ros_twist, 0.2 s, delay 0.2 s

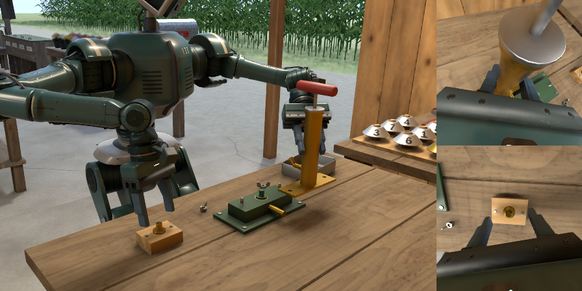R 473 -281 921, 19 5 -98, 27 -96 0, 70. L 592 77 1017, 62 -49 -62, -62 -78 0, 38. Base. Camera 1146 -706 1338, -71 63 -32, 66 75 1

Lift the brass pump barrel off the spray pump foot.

right_twist: {linear: {x: 0.000, y: 0.000, z: 0.000}, angular: {x: 0.00, y: 0.00, z: 0.00}}
right_gripper: {position: 0.070}
left_twist: {linear: {x: 0.033, y: 0.045, z: -0.140}, angular: {x: 0.00, y: 0.00, z: 0.00}}
left_gripper: {position: 0.024}
cmd_vel: {linear: {x: 0.000, y: 0.000}, angular: {z: 0.00}}
